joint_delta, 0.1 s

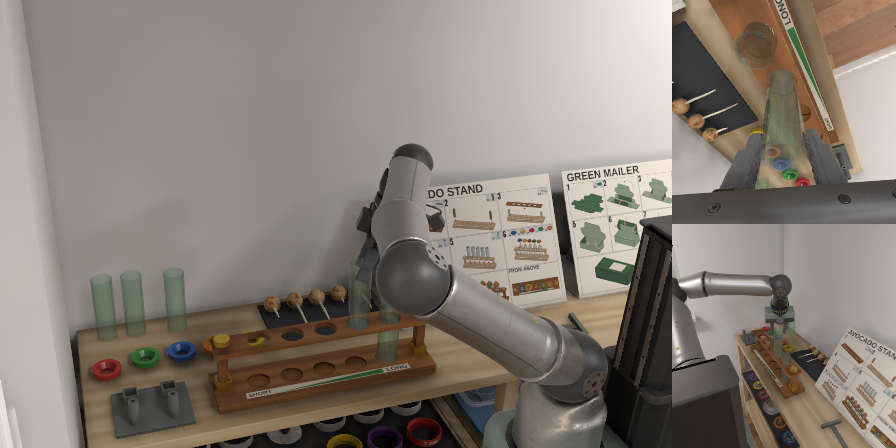R joints -11 56 -113 122 -111 -91 82, 274 -336 242, 32 -12 -94, 34 94 0, 42. Torso joints 459. Base. Camera 765 865 985, -30 -84 -45, -95 33 3

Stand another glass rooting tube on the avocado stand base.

R506515523524523515482492 B500500500
